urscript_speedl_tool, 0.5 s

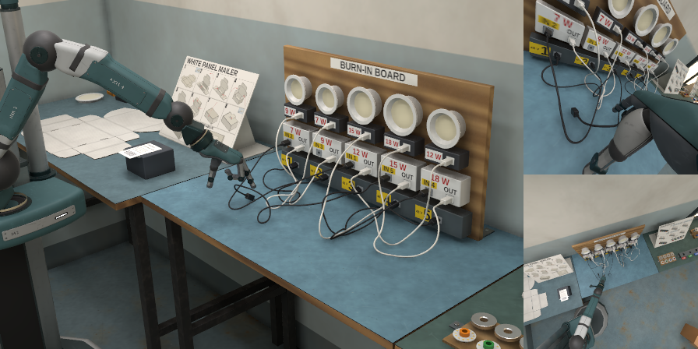R -117 717 1703, 2 99 14, 99 0 -16, 72, tips 16 -12 123, 16 105 124, 7 44 74. Base. Camera 802, -2 38 93, 100 5 0

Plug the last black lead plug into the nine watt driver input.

speedl(in_tool([0.029, -0.002, -0.020, 0.08, 0.27, 0.39]), a=5)
rq_move(124)
set_thumb([-0.001, 0.032, 0.002])
set_index([-0.001, -0.028, 0.002])
set_middle([0.000, 0.000, 0.000])
set_base([0.000, 0.000, 0.000])
